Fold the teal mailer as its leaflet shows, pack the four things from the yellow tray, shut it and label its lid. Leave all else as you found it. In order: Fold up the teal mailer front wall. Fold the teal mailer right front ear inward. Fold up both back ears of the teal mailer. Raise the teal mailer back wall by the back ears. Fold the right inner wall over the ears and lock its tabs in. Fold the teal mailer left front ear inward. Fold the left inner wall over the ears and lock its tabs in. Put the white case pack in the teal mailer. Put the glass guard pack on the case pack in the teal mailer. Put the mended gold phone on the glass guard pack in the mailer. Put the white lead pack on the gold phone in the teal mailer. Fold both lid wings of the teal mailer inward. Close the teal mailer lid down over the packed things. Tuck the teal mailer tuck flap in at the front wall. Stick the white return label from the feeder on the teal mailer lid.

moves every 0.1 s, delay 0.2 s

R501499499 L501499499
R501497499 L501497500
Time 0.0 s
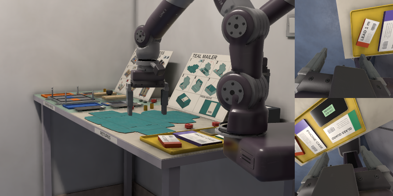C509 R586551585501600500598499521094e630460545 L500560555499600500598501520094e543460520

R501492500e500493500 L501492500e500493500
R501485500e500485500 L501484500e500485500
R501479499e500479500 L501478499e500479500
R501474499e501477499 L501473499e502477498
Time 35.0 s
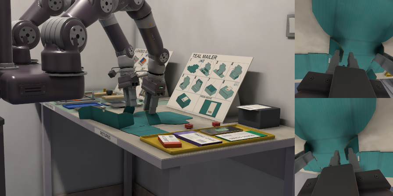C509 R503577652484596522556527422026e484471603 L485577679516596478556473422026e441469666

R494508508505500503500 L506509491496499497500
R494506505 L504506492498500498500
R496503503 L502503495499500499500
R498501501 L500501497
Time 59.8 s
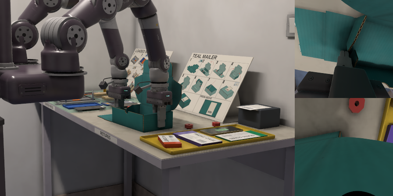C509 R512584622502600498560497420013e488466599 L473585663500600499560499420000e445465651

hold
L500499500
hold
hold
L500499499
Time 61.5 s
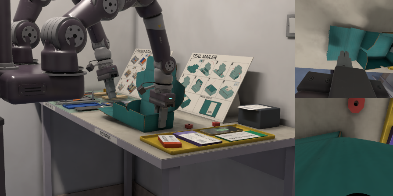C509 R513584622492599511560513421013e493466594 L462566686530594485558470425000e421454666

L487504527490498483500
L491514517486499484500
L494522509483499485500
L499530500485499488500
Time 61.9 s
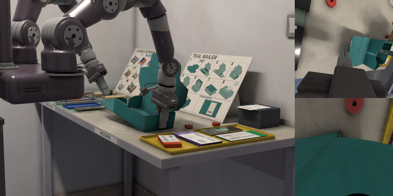C509 R513584621488598516559520422013e494467592 L456568698552581473550446433000e410464679

L505533491489500492500e503543523
Re500501501 L515527477494500496500e514526510
L522518467e521510496
L516509474
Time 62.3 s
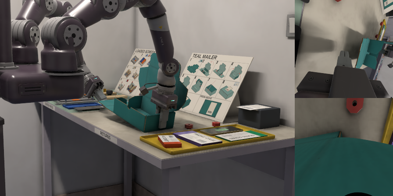C509 R513584622489598516559519422013e494466592 L459580695562568460542429444000e411480688

hold
L500499498
hold
hold
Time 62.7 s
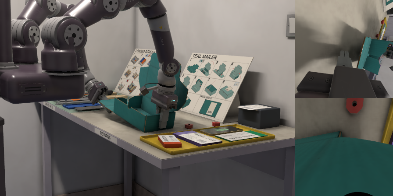C509 R513584621489598516559519422013e494466592 L463583689562568460542429444000e415481686

L500499498
L501499497
hold
L500498498
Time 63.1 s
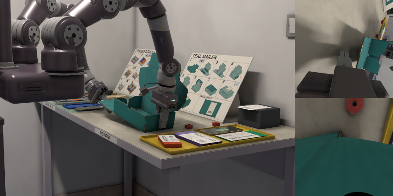C509 R513584621489598516559519422013e494466592 L463583689562568460542429444000e415481686

hold
hold
hold
R499502500497500498500 L502495497
R498503500493500495500 L504490493
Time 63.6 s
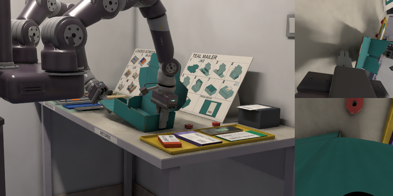C509 R513584621489598516559519422013e494466592 L463583689562568460542429444000e415481686

R498504500491500494500 L507487489499502502500
R498505501492500494500 L510486486498504504500
R498506501492500494500 L513487483497506505500
R497507501493500495500 L514488481496507505508
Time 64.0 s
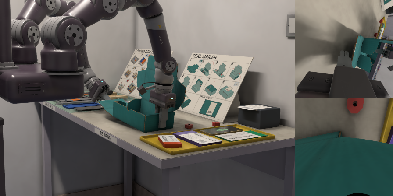C509 R513584622496600506560507420013e491466596 L465579686560569458542429444000e418476683

R498507501495499497500 L512489482496507505500
R498507500 L510490485496506505508
L510492486496506505500
R498507500499500499500e500506503 L511494485496506504506e517496499
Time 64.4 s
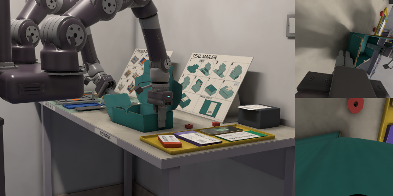C509 R513584622502600498560497420013e489467599 L470574679550571450542430443014e423473680

L512495484497504503500e516495498
L512496484
L510498486
L508499488
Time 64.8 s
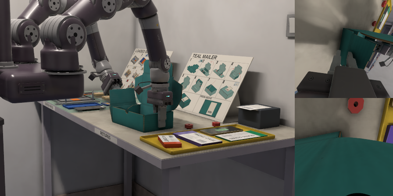C509 R513584622502600498560498420013e489466599 L475572672542571443542429443020e429471678

L507500489
L506501491
L505502492504500503500
R498507500 L505502493507501506504
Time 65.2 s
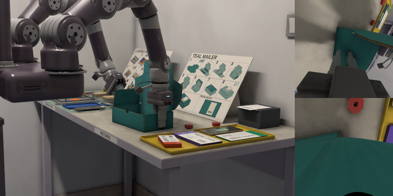C509 R513584622502600498560498420013e489466599 L479571668543571443543429444020e432471676

L505503493509501507500
L504503494508500506503
L504504494508500506500
R498507500 L503504494510500507513
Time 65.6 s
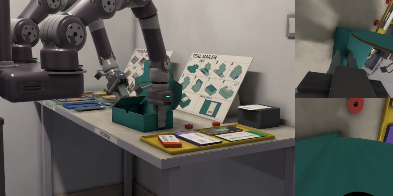C509 R513584622502600498560498420013e489467599 L480572666537579451547439437024e434466671

L503502494512501509500
L503498495514501511514
L503496494515500512500
L504495494514500510507
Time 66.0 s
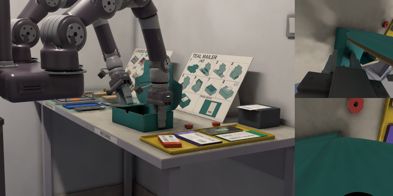C509 R513584622502600498560498420013e489466599 L481573664527589463553454429050e438461663

L504497495511500508500
L504500496508500506500
L502507498507500505500
L500512499507500506494
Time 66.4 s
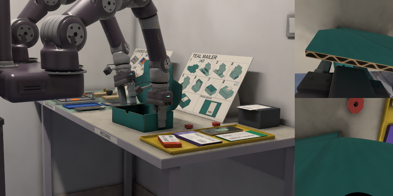C509 R513584622502600498560498420013e488466599 L483571662515597480558475423058e442457655

L499515501509500507500
L498516502509501506500
L499510501506501504500
L499504500
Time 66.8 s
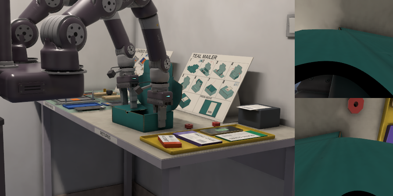C509 R513584622502600498560498420013e488466599 L483576661506599491560489421052e447461652

hold
hold
L497507502503499502490
L495514504506499504483
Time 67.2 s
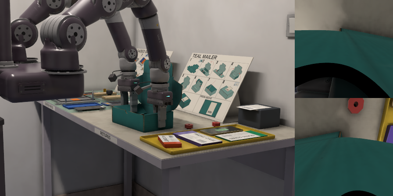C509 R513584622502600498560498420013e488466599 L483578661504600494559493420052e448461651

L495515504
L496513503501500502491
L496506505
L496502504501500500490
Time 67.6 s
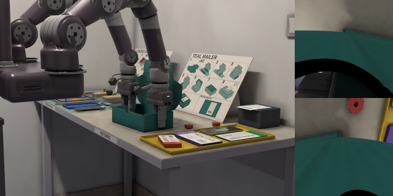C509 R513584622502600499560498420013e488466599 L482582663501600500560499420030e450465651

L495499505501500501500
L495496506502499502490
L495494506503499503490
L496492504504499503490
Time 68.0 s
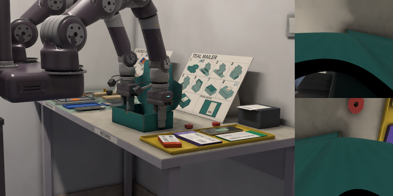C509 R513584622502600499560498420013e488466599 L481582664501600499560499420021e449464652

L497492502503500502492
L499493501
L499495501
L499496501
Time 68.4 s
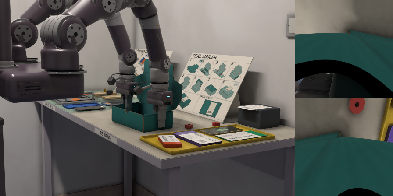C509 R513584622502600499560499420013e488466599 L480580665498600502560503420013e449463650

hold
hold
R498506498 L499500501
R498504498 L499504501
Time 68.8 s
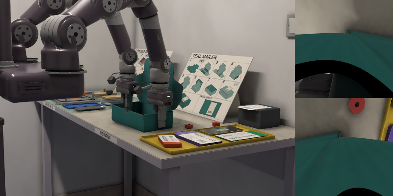C509 R513584622501600500560499420014e488466599 L480580665498600503560503420013e449463650

R499503498 L499506501
R499502497 L499507500
L499507499
L499508499
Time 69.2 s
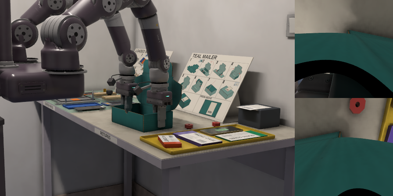C509 R512584623502600498560497420013e488466600 L480582666499600502560503420013e449464651

L499511499
L499513499
L499515499
L499516499
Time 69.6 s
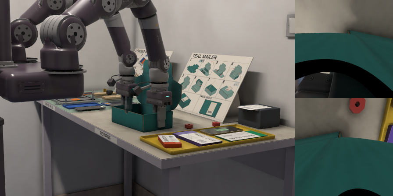C509 R512584623502600498560497420013e488467600 L480582665499600503560503420014e450465651

L499515499
hold
L498512499
hold
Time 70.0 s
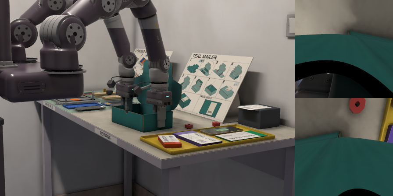C509 R512584623502600498560497420013e488467600 L480583666500600502560502420014e450466651

hold
R500501497498500500510 L498506499500499502510
R499497497499500500509 L498498499500499502509
R498481498501500501500 L500482499499500500500
R495464499502500502500 L499465499498500498500
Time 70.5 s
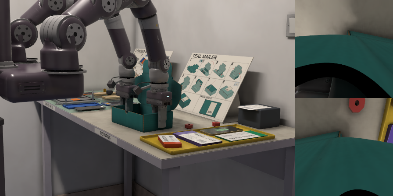C509 R512584622502600498560497420023e488466599 L480584666498600502560503420022e450466651

R494459499502500501500 L497461498498500498500
R497466498 L498467500
R504481494 L496481506
R509496490 L493496511
